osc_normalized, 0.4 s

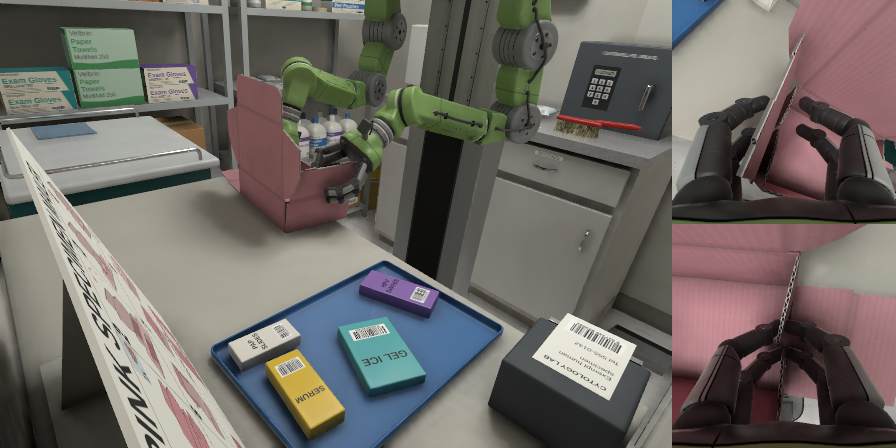R 477 -110 907, 40 6 -92, 4 -100 -5, 0, tips 19 -6 146, 18 6 145, -18 7 145, -18 -6 146. L 490 118 969, 83 -6 -56, 20 -89 40, 30, tips 18 23 146, 18 -22 145, -18 -23 146, -18 23 145. Base. Camera 968 709 1279, -59 -67 -46, -77 64 5

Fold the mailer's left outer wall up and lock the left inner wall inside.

[0.000, 0.000, 0.000, 0.000, 0.000, 0.000, 1.00, 0.000, 0.000, 0.000, 0.000, 0.000, 0.000, 0.000, 0.000, 0.000, 0.000, 0.000, 0.000, 0.000, -0.007, -0.005, 0.034, 0.007, -0.013, 0.45, 0.000, 0.060, 0.020, 0.000, -0.074, 0.028, 0.000, -0.107, 0.030, 0.000, 0.070, 0.030, 0.000, 0.000, 0.000]
